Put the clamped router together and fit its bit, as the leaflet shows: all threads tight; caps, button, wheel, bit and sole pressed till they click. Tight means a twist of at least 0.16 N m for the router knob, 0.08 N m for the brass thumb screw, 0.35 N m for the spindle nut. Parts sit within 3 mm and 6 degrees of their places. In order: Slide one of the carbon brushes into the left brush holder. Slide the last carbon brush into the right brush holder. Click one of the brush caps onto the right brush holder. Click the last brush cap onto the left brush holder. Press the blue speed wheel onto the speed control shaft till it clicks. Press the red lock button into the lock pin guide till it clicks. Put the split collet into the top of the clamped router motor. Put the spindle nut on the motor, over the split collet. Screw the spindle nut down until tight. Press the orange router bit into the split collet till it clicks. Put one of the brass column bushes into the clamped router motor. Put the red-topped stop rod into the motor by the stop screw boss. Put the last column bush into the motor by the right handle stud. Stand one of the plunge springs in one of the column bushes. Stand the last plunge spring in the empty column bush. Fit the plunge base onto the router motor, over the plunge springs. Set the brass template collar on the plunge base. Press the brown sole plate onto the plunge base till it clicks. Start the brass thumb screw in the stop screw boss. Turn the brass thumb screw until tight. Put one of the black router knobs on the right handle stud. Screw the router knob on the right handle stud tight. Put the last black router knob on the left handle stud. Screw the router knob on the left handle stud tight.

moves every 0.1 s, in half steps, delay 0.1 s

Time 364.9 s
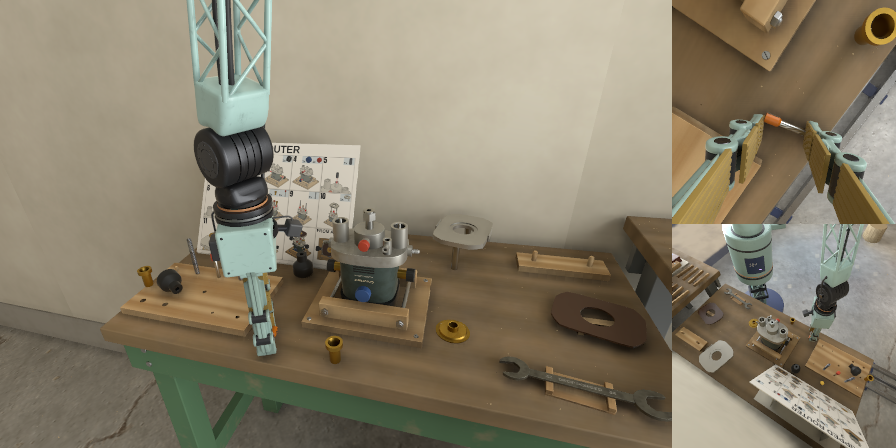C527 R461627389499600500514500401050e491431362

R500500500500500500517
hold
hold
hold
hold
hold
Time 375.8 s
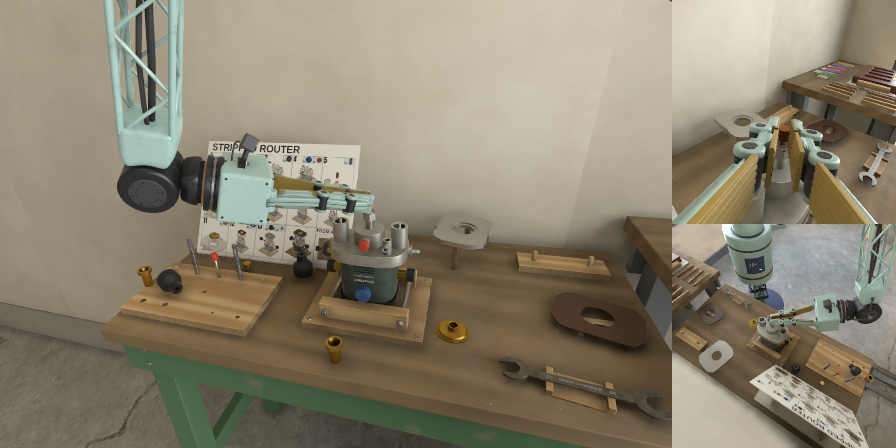C527 R507573412594527521522501402012e474448358

hold
hold
hold
hold
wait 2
R491498498
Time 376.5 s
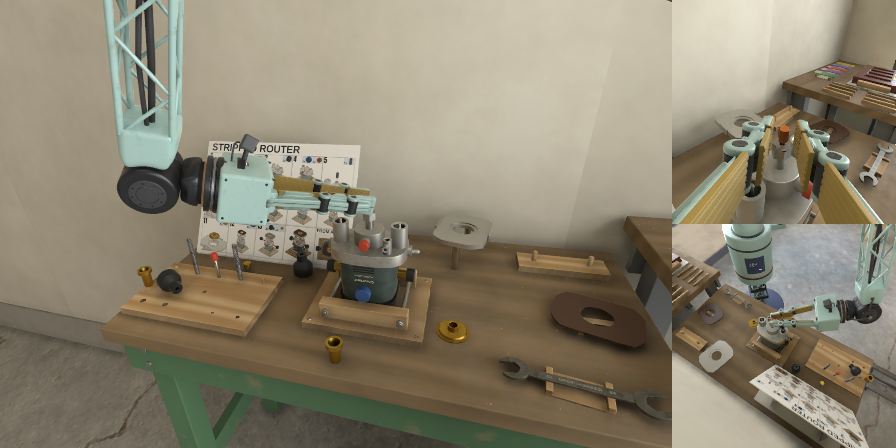C527 R507573412594526522522502402026e474448358

R483496496
R473492492
R469492493
R458498496500502506500
R445506504502506514500
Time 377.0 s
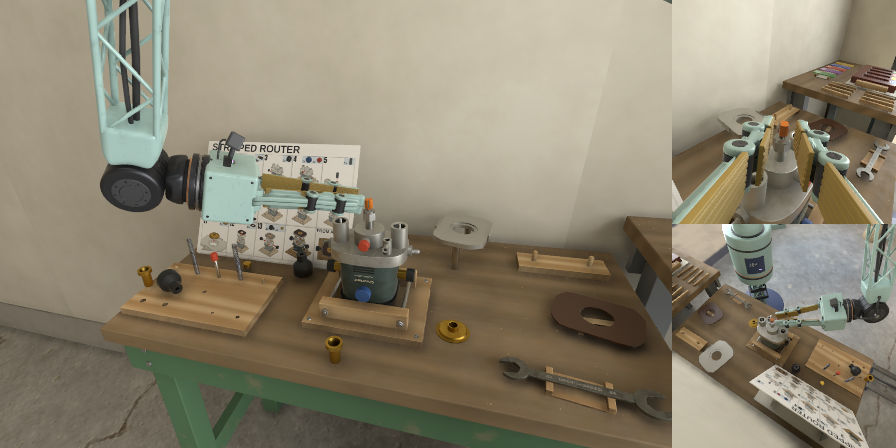C527 R498572411593529521521502402026e472449356

R422518512503510528500
R397528518504512540500
R380534523502514549500
R373538527503514553500
R372540531501512553500
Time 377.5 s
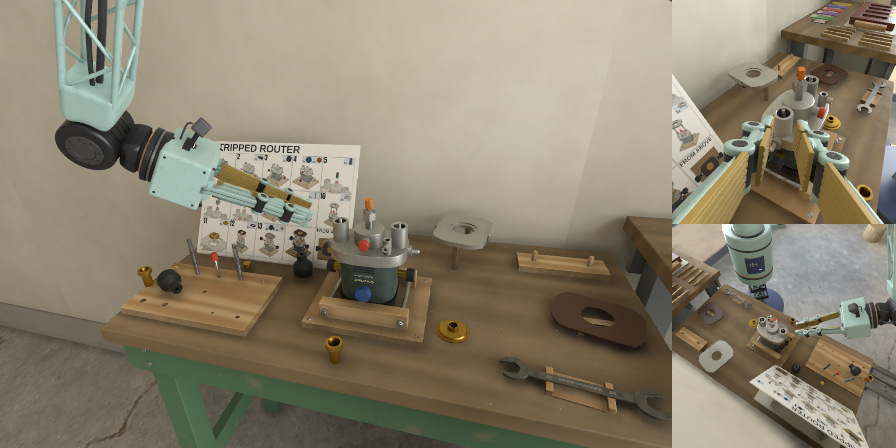C527 R473579415581557512508510401026e472448355

R371542529501512553500
R371542529501512553500
R371542529501512551500
R370542532501512551500
R370544532500512549500
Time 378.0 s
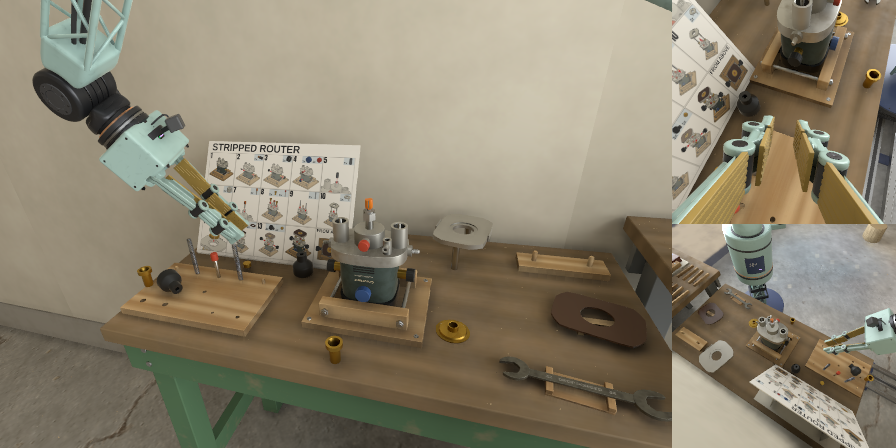C527 R435591423549587504490510401026e473452359

R370542532500514549500
R370544532502514549500
R372544531502514547500
R374542531501512545500
R388536529500510541500
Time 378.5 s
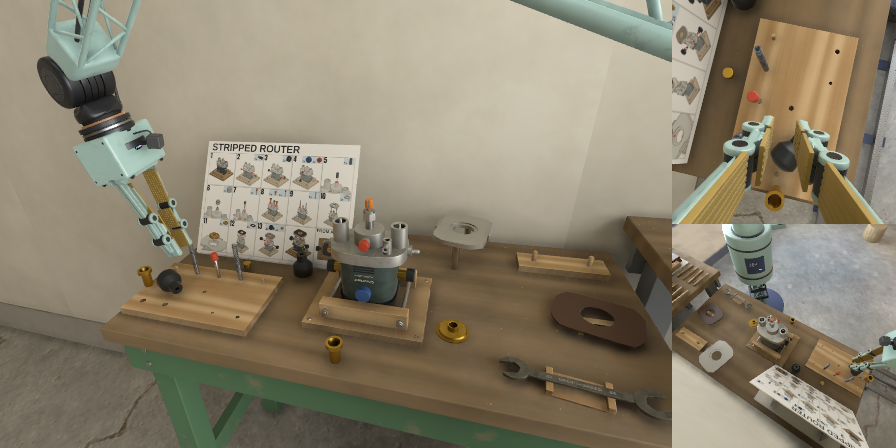C527 R405600430519598500476504403026e471463365

R407530524501510535500
R434522515503508528500
R459514511503504520500
R483504505
R495502503
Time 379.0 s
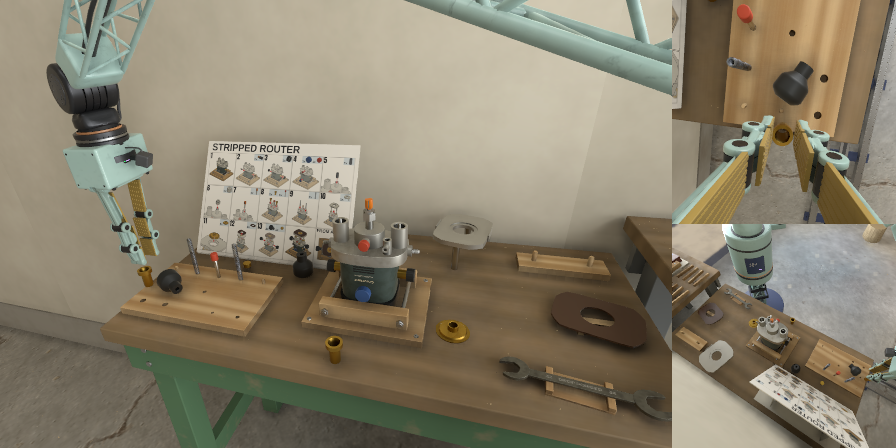C527 R390605434502600500470500404026e470467367

hold
hold
R494510502499500502522
R486520504
R485534504
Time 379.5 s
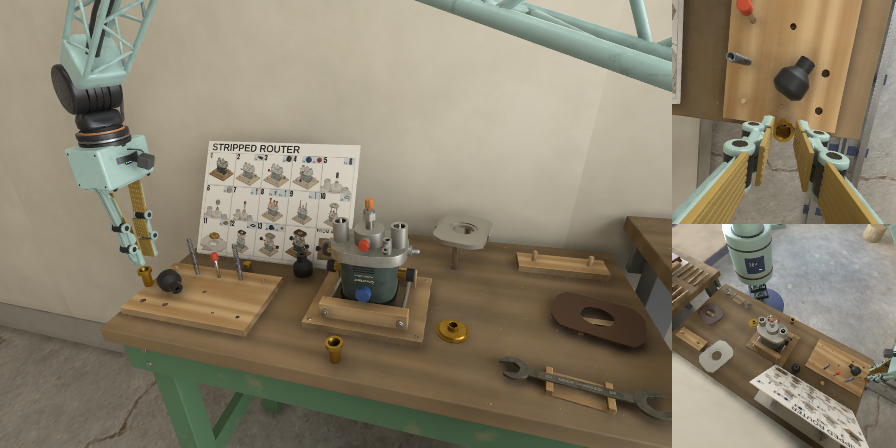C527 R388607434500600499470499404026e470469368

R486540504
R492534502
R496522501502502501473
hold
R500502500
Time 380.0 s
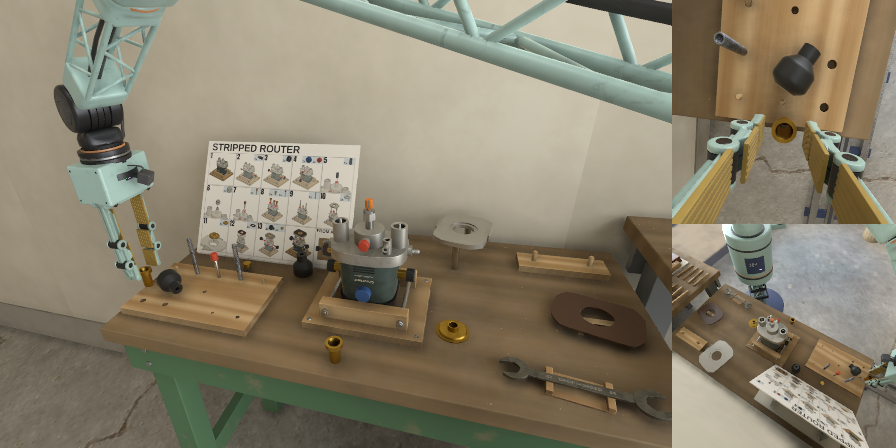C527 R387614435500600500470500405043e468475369

hold
hold
hold
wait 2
R500492500500500500490
R500480500
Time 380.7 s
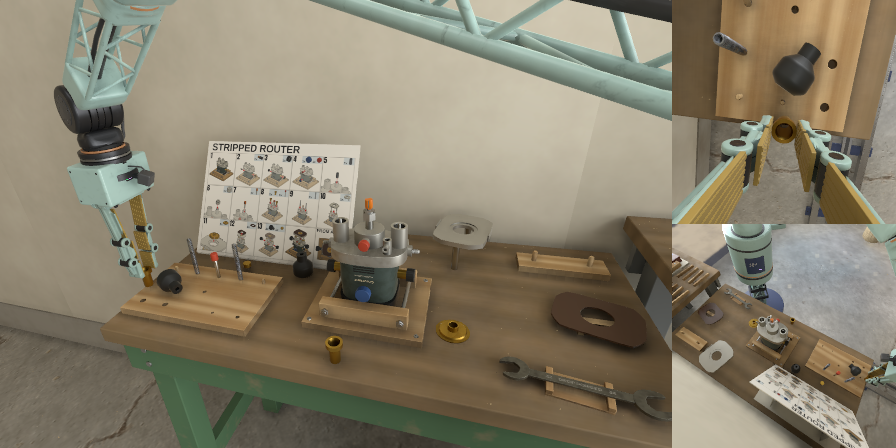C527 R387614435500600500470500405029e468474369

R500468500
R502464499
R510456497
R520444497
R540420494
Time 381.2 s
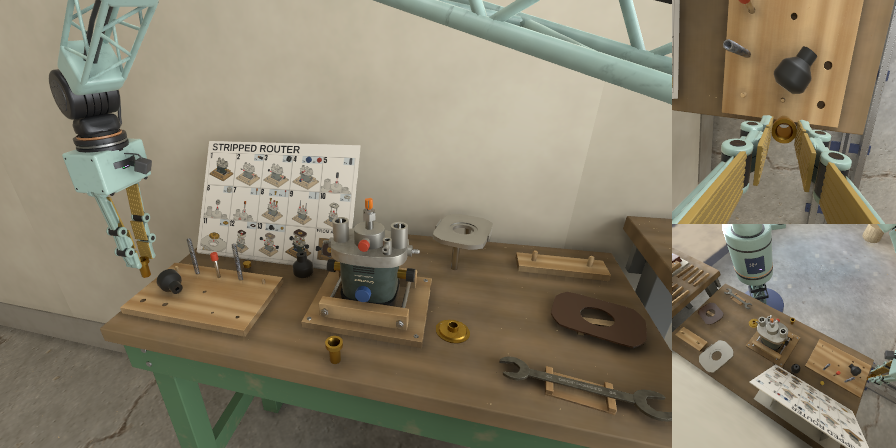C527 R388603434499600501470500405029e471465367

R558398491498502501500
R573384487500504500500
R579386488500504500500
R589392485500504500500
R599398485499504498500
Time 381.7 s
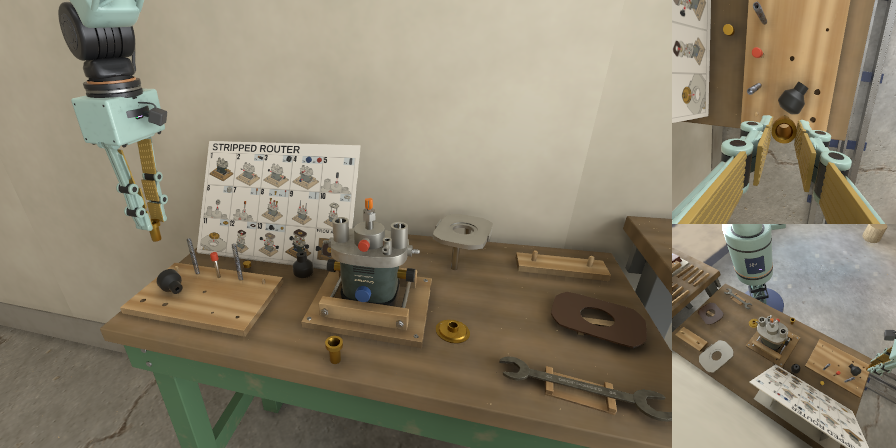C527 R405578432496600503468501405029e488433360

R615412483499506498500
R624430483497506497500
R635454480497508497500
R639472479497508495500
R643490478497510495500
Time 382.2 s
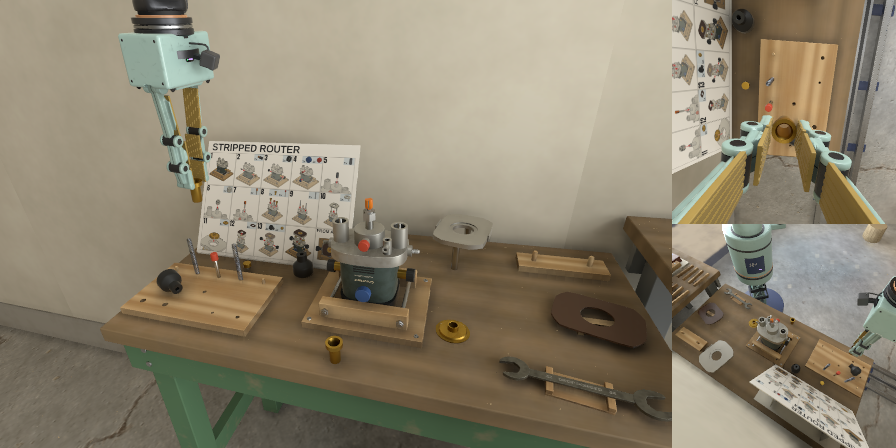C527 R440560426494600505461502408029e511407352

R645496479496510493500
R645500479496510493500
R645500479497512495500
R645502477497512495500
R641506478497512495500
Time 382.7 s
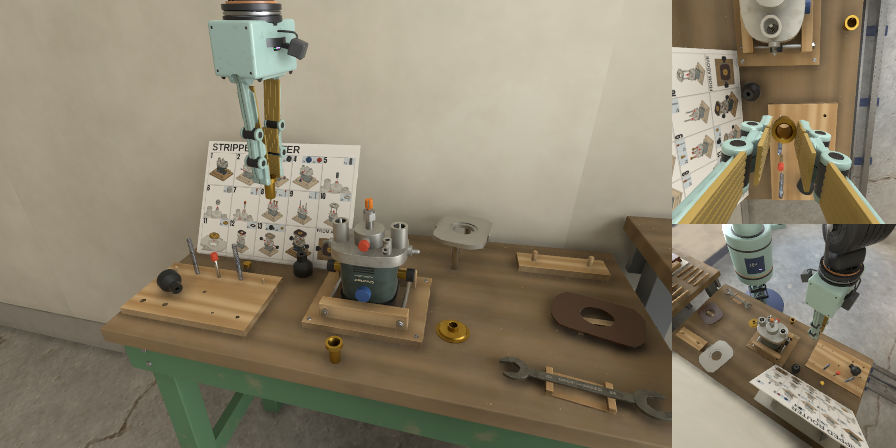C527 R474559421495600504453501412029e532393348

R619522482496512493500
R592538487494510493500
R554542492494506491500
R526536495494502491500
R506520498
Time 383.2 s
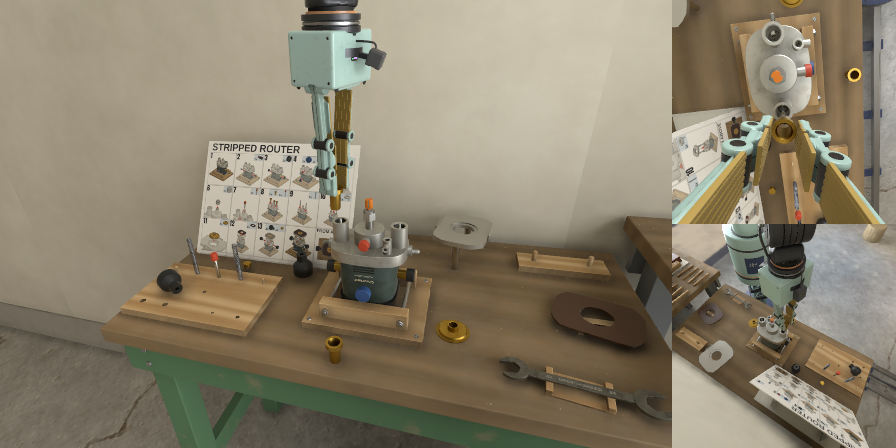C527 R498566417497600501447499416029e540392351

hold
R500500500
hold
hold
hold
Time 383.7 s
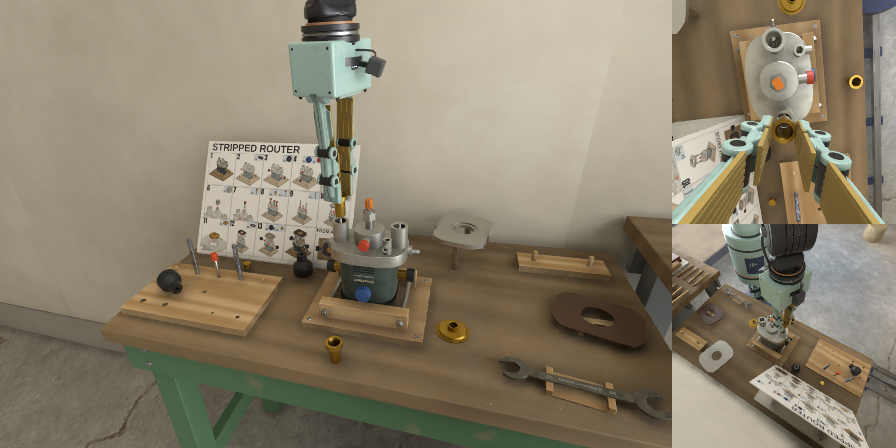C527 R499568417499600500447500415029e539393352

R498506501
R498512501
R499514502
R500512500
R500510500
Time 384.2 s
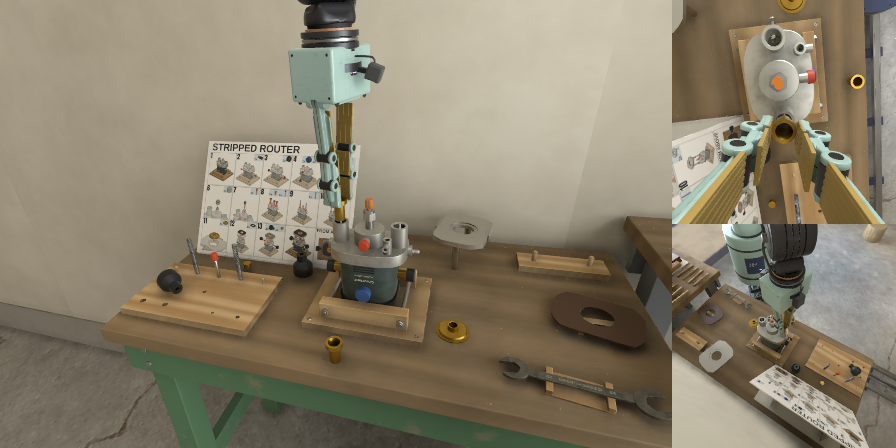C527 R498571417500600500447500415029e538395354

R500510500
hold
R500502500
hold
hold
R500508500
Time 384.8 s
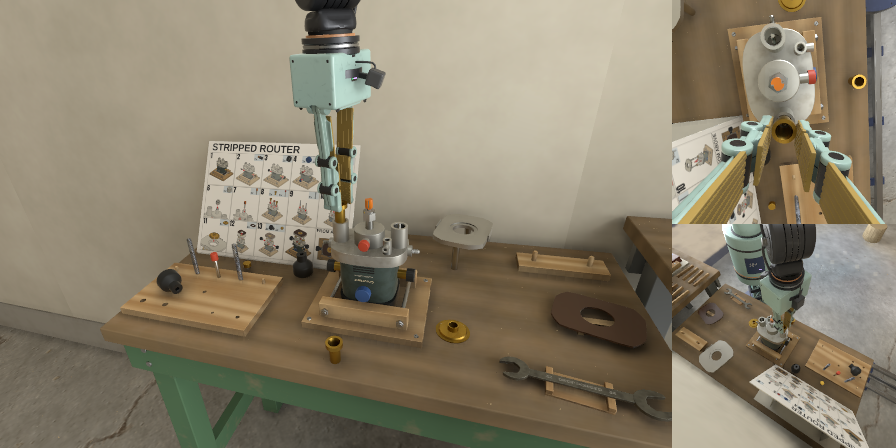C527 R498572417499600500447500415029e537395354

R500518500500502500500
R500528500
R500532500
R500528500
R500518500
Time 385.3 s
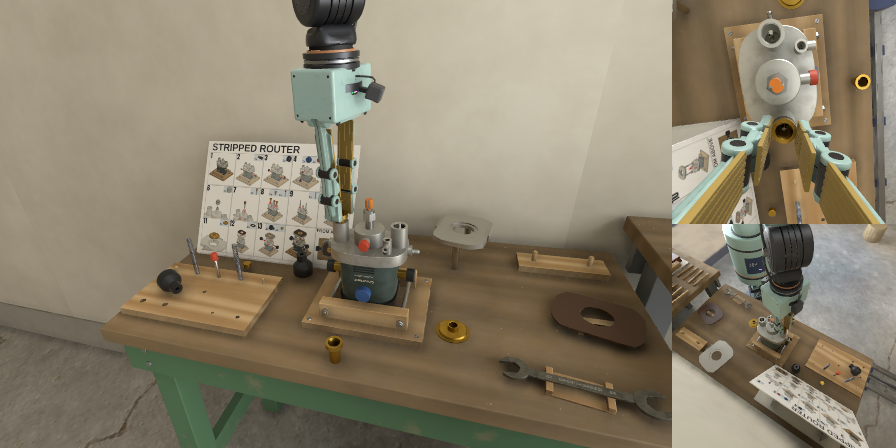C527 R498579417500600500446500416029e535399358

hold
hold
R500504500500500500513
hold
hold
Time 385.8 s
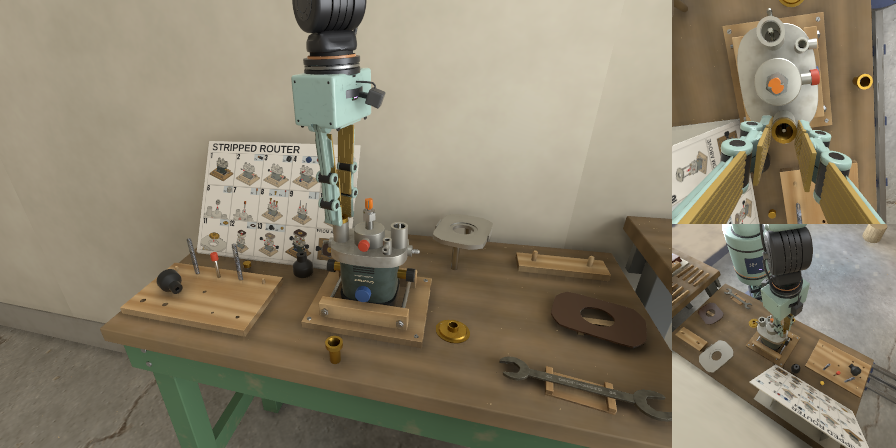C527 R498580417499600500446500416040e535399359

hold
hold
hold
R500490500
R500480500
R500470500
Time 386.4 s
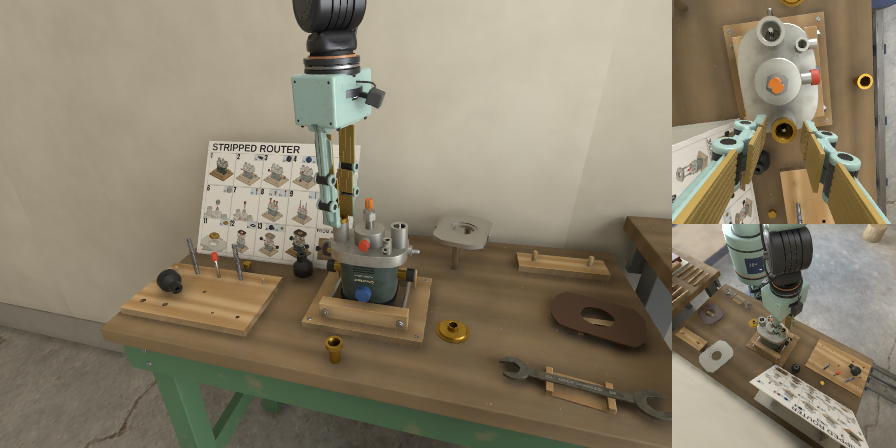C527 R498577417499600500446500416042e535398357

R498468501
R486464504500498500500
R470464510500494500492
R435474521500490500500
R402488529502488501500
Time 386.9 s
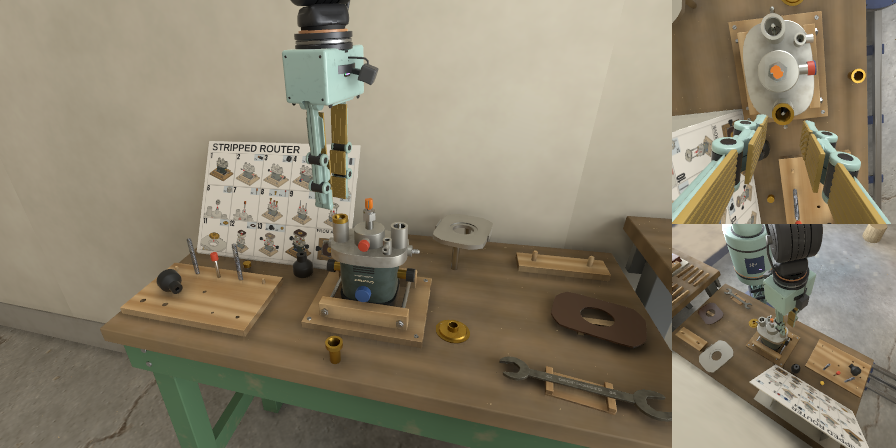C527 R492569419499600501449500414040e535396354

R377498536502486501500
R369502538505484503500
R368508540505484505500
R371520537503486505500
R379546535503488503500
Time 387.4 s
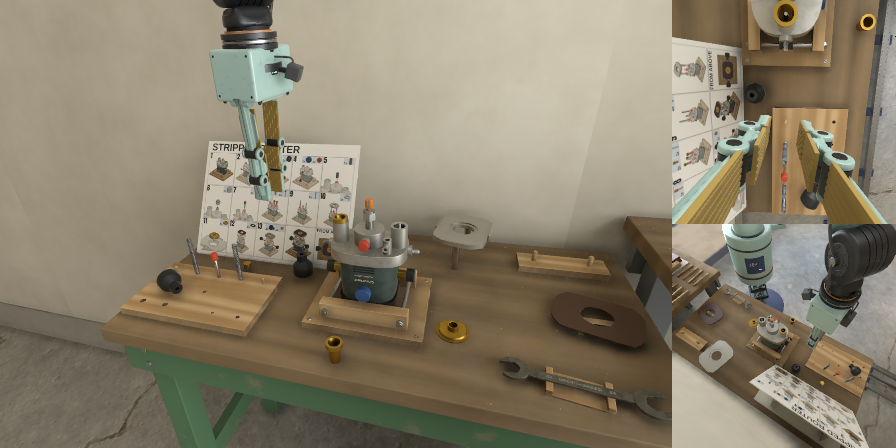C527 R459570429499600502461502408034e516408358

R389574533501490504500
R402596529501492502500
R416602528501492502500
R431596520501494502500
R446582516501496502500
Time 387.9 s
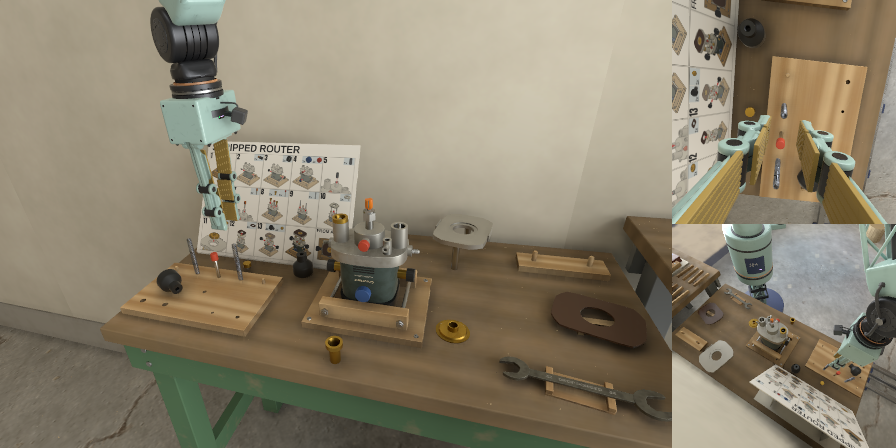C527 R434592436501600500468500405034e496433369

R466560511501496504500
R481538507
R493516504
R498506501
hold
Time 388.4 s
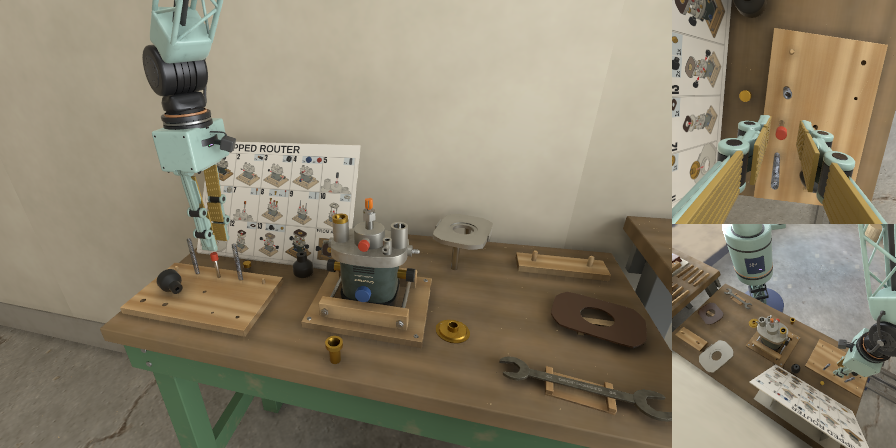C527 R429601438500600500470500405034e492441372

R500500500
R498502501
R493512504
R486524508
R484538508
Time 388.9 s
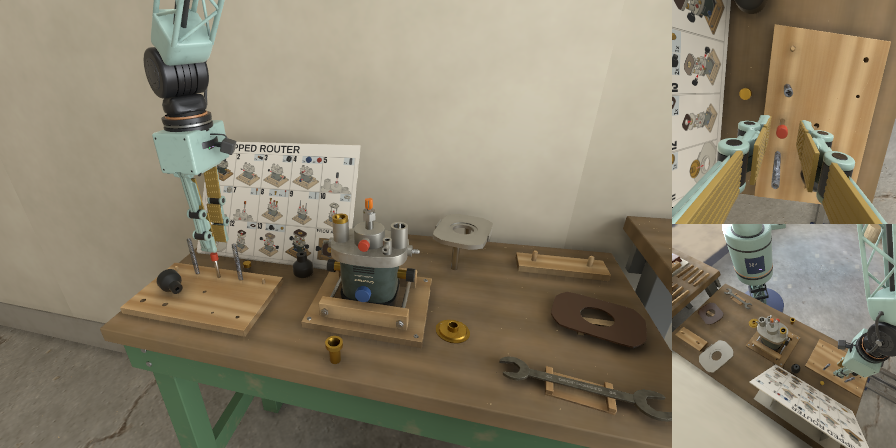C527 R428603439500600500470500405034e491444373

R487544505
R492538502
R498526501500500500475
R500510500
hold
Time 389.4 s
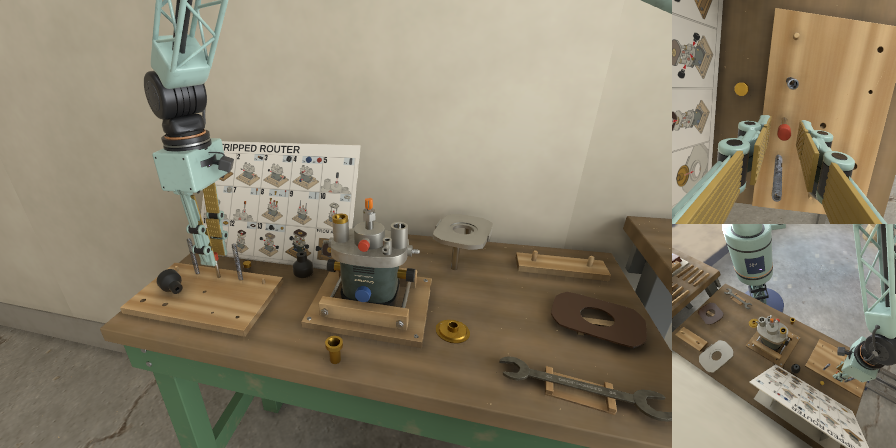C527 R426611440500600499470500405022e488450375

hold
hold
hold
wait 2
R500490500
R500478500
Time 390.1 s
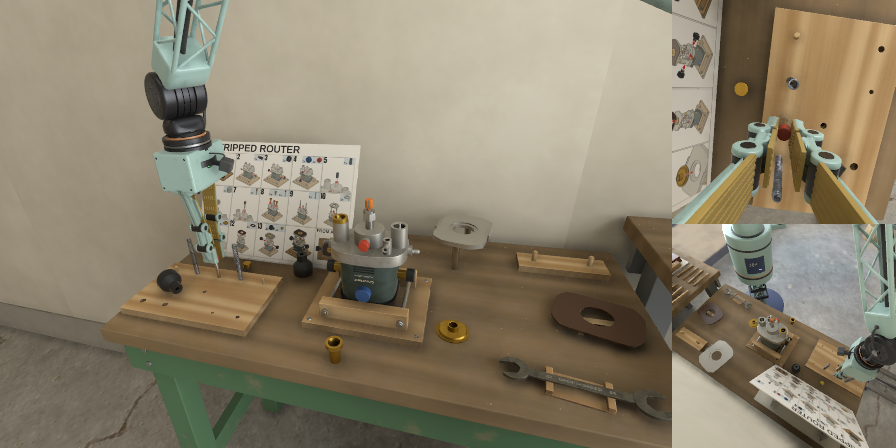C527 R426611439500600500470500405014e488450375

R500468500
R500464500
R502454499500500500500
R506440498501500502500
R511412495503500503500
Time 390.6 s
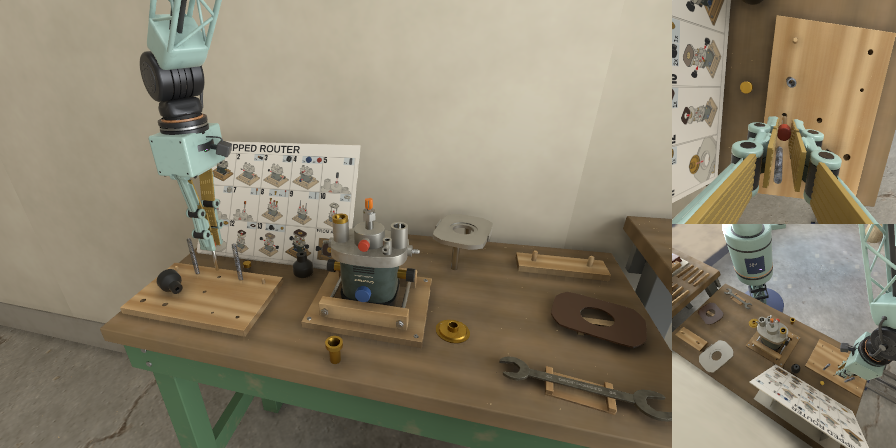C527 R426600439499600501470500405014e491442372

R517384494505500505500
R522366490505500505500
R528364489505498505500
R543370483505498503500
R562378476505498503500
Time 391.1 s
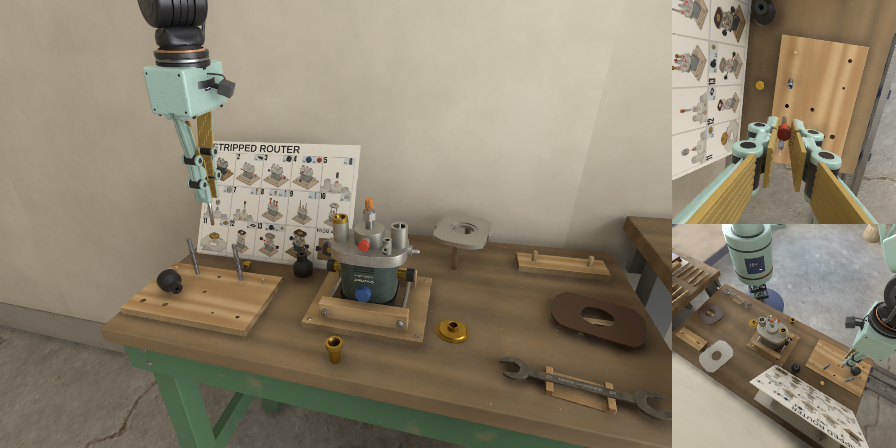C527 R433567436493599507471505404014e506416359

R587400467503498503500
R607422458500498500500
R620448453
R628468451498498494500
R633484447496498493500
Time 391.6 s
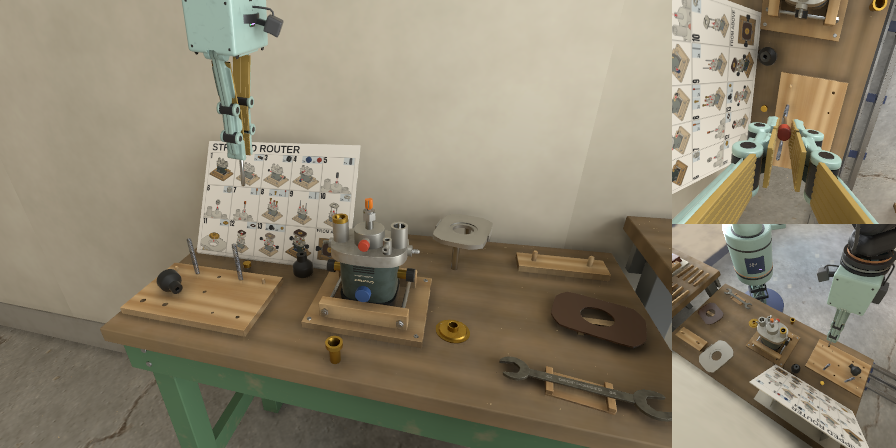C527 R461548425490599511472508404014e529392344

R635494447
R635500447496500491500
R635502447496502491500
R633500447
R633504447496502493500
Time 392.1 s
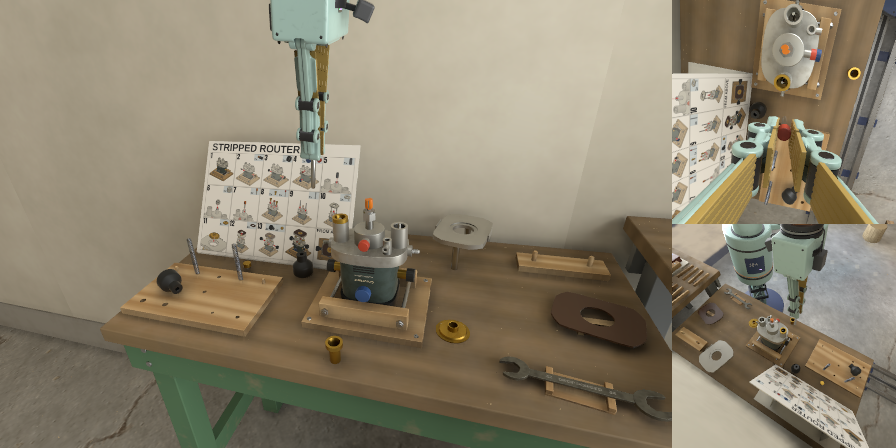C527 R496547411492599511472508404014e548380332

R625518449494504491500
R608538456491506490500
R571566471487504489500
R534582487484502488500
R508572498487500489500
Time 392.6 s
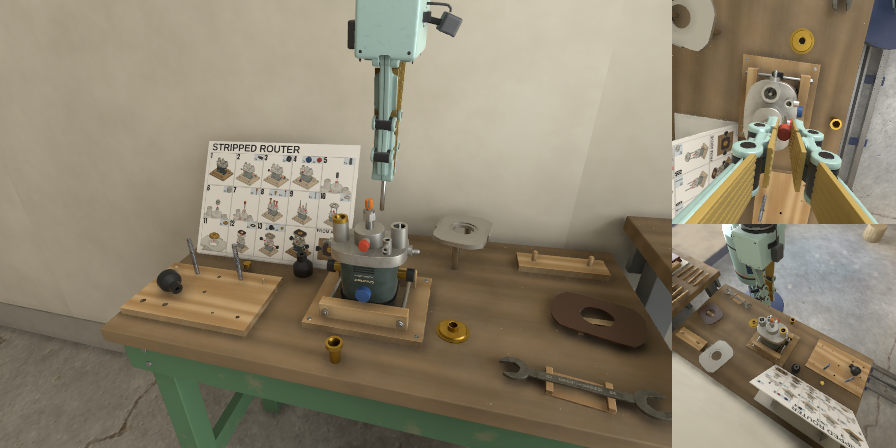C527 R519559402497600504470502405014e554380336

R500546500492500494500
R502518499
hold
R499500498500500500500
hold
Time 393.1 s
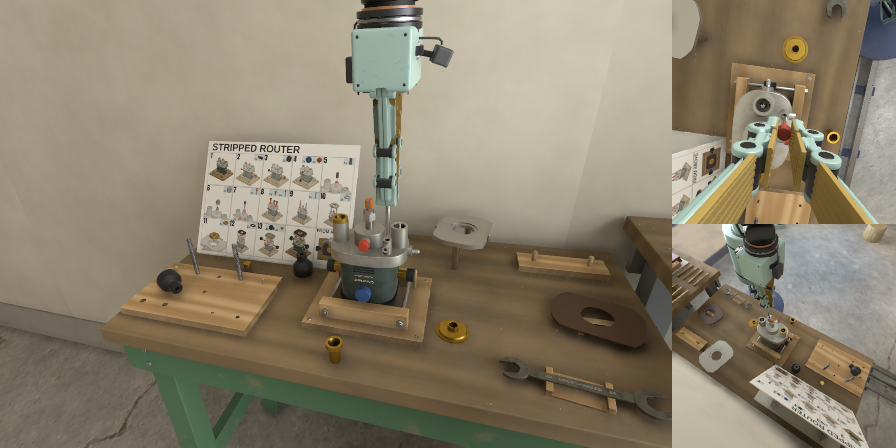C527 R519565402500600500470500405014e551384341

hold
R500506500
R500512500
R501516502502498499500
R500512500
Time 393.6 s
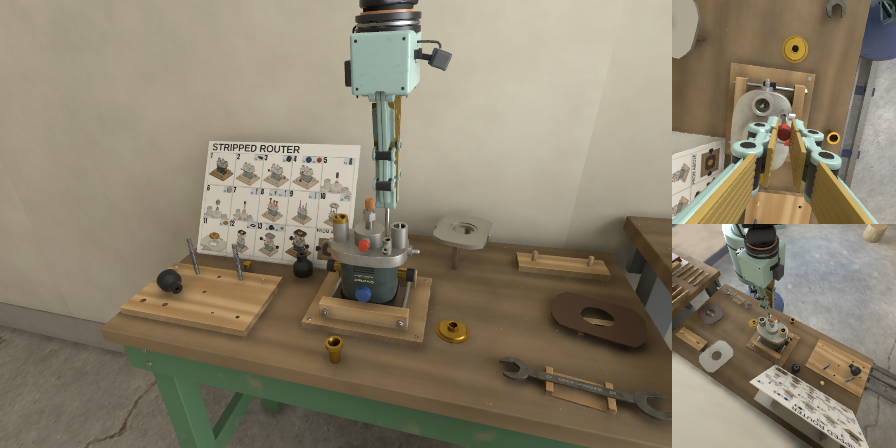C527 R519567402500600500470500405014e550385343

R500512500
R500510500
R500508500
hold
hold
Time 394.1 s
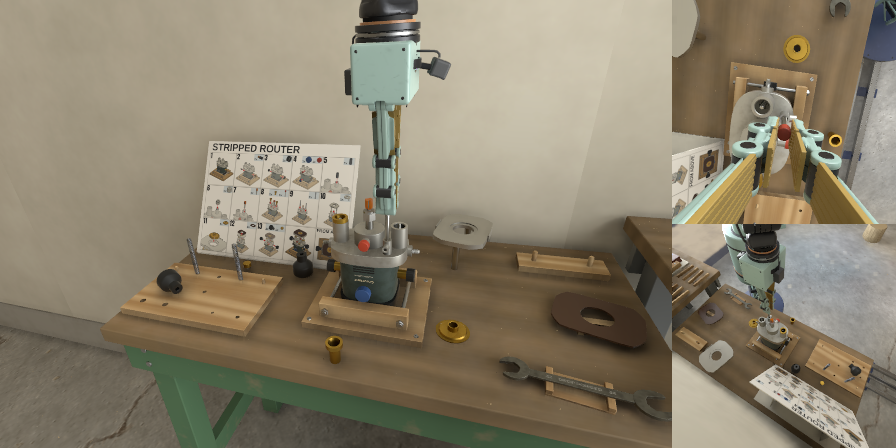C527 R519569402500600501471501404014e549385344

hold
R500506500
R500514500
R500524500
R500526500
R500522500
